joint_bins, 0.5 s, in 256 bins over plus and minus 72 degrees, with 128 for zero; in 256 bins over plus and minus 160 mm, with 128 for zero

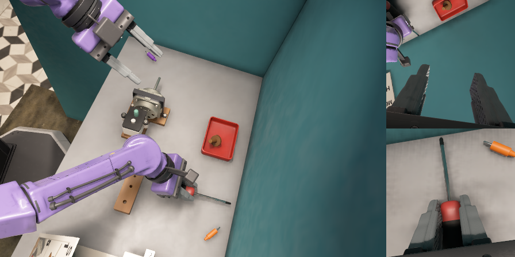R joints 93 28 65 72 47 58 56, 717 -191 30, 60 -10 -80, -16 -99 0, 26. L joints 155 -2 45 92 -52 -47 43, 584 -43 333, 72 -10 -68, 53 72 46, 55. Torso joints 748. Camera 640 -404 788, 9 46 -88, 99 6 13

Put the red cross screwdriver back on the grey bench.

128 128 128 128 128 127 128 148 128 128 128 128 128 128 128 148 127
